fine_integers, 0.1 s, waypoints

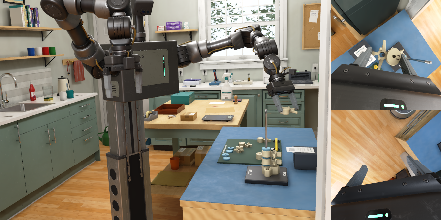R 481 -412 430, 0 0 -100, 0 100 0, 110. L 680 284 284, 48 -16 -87, -32 -95 0, 76. Base. Camera 1450 -1097 577, -74 65 -18, 67 74 -5
48053,-41215,43029,-5,-31415,-2,11000,67950,28398,28394,29158,-4722,7835,7586,0,0,0

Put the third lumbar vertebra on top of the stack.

48138,-41251,42959,-8,-31422,3,11000,68144,25609,31908,25674,-11006,7977,6596,-3,3,4
